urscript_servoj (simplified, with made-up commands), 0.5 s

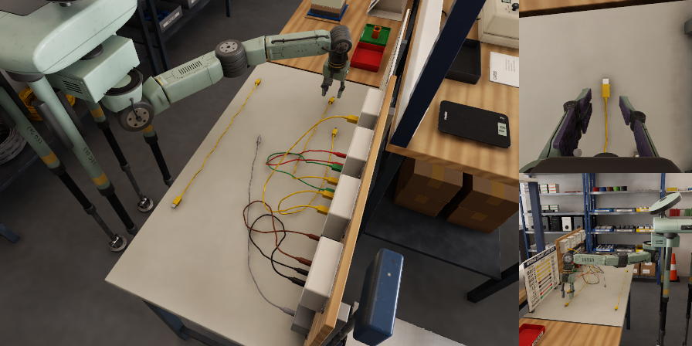R joints -60 97 86 38 -81 -92 -62, 758 506 864, 2 20 -98, 99 -10 0, 46. Torso joints 589. Base. Camera 882 -548 1664, -23 56 -79, 92 38 0
servoj([-1.0518, 1.6955, 1.5085, 0.6715, -1.4161, -1.6095, -1.0789])
rq_move(157)
set_torso([0.589])
set_base([0.000, 0.000, 0.0000])

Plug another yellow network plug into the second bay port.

servoj([-1.0709, 1.6586, 1.5603, 0.7153, -1.4346, -1.5513, -1.1113])
rq_move(202)
set_torso([0.588])
